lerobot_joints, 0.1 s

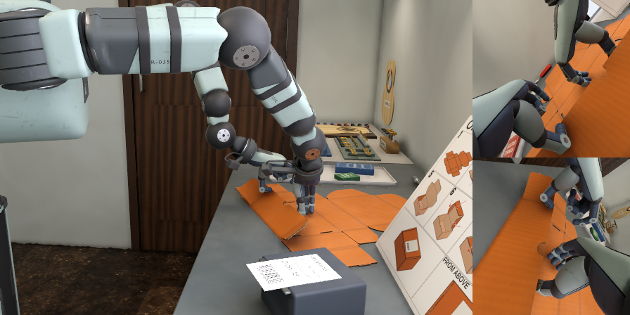R joints 98 6 35 69 5 -17 -76, 562 -21 18, 3 -8 -100, 38 92 -6, 42, tips 13 15 104, 16 70 106, 2 69 107, -10 65 102. L joints 107 6 28 103 19 49 -12, 551 79 44, 32 -3 -95, -94 14 -33, 30, tips 13 -11 90, 13 -69 92, 5 -37 63, -8 -34 56. Torso joints 725. Base. Camera 167 -906 390, 26 94 -25, 97 -26 1
{"right_j1.pos": 97.5, "right_j2.pos": 6.5, "right_j3.pos": 35.3, "right_j4.pos": 68.9, "right_j5.pos": 5.4, "right_j6.pos": -16.9, "right_j7.pos": -76.3, "right_grip.pos": 52, "right_thumb_x.pos": 12.9, "right_thumb_y.pos": 14.8, "right_thumb_z.pos": 104.3, "right_index_x.pos": 16.2, "right_index_y.pos": 70.2, "right_index_z.pos": 106.1, "right_middle_x.pos": 2.2, "right_middle_y.pos": 68.7, "right_middle_z.pos": 106.7, "right_ring_x.pos": -10.4, "right_ring_y.pos": 64.6, "right_ring_z.pos": 102.3, "left_j1.pos": 106.8, "left_j2.pos": 5.7, "left_j3.pos": 27.6, "left_j4.pos": 102.7, "left_j5.pos": 18.8, "left_j6.pos": 49.4, "left_j7.pos": -12.1, "left_grip.pos": 37, "left_thumb_x.pos": 12.7, "left_thumb_y.pos": -10.6, "left_thumb_z.pos": 90.3, "left_index_x.pos": 13.0, "left_index_y.pos": -68.9, "left_index_z.pos": 91.5, "left_middle_x.pos": 5.2, "left_middle_y.pos": -36.8, "left_middle_z.pos": 62.7, "left_ring_x.pos": -8.4, "left_ring_y.pos": -34.1, "left_ring_z.pos": 55.7, "t1.pos": 725.3, "forward.pos": 0.0, "left.pos": 0.0, "turn_left.pos": 0.0}

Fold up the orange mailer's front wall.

{"right_j1.pos": 94.7, "right_j2.pos": 4.3, "right_j3.pos": 34.4, "right_j4.pos": 64.7, "right_j5.pos": 6.8, "right_j6.pos": -20.1, "right_j7.pos": -76.0, "right_grip.pos": 60, "right_thumb_x.pos": 12.9, "right_thumb_y.pos": 14.8, "right_thumb_z.pos": 104.3, "right_index_x.pos": 16.2, "right_index_y.pos": 81.2, "right_index_z.pos": 105.1, "right_middle_x.pos": 5.2, "right_middle_y.pos": 68.7, "right_middle_z.pos": 108.7, "right_ring_x.pos": -10.4, "right_ring_y.pos": 64.5, "right_ring_z.pos": 102.3, "left_j1.pos": 104.0, "left_j2.pos": 4.9, "left_j3.pos": 25.3, "left_j4.pos": 98.5, "left_j5.pos": 15.1, "left_j6.pos": 49.1, "left_j7.pos": -14.3, "left_grip.pos": 36, "left_thumb_x.pos": 10.4, "left_thumb_y.pos": -11.1, "left_thumb_z.pos": 90.6, "left_index_x.pos": 12.5, "left_index_y.pos": -68.7, "left_index_z.pos": 91.0, "left_middle_x.pos": 5.3, "left_middle_y.pos": -37.2, "left_middle_z.pos": 62.3, "left_ring_x.pos": -8.4, "left_ring_y.pos": -34.4, "left_ring_z.pos": 55.4, "t1.pos": 722.5, "forward.pos": 0.1, "left.pos": 0.1, "turn_left.pos": 0.0}
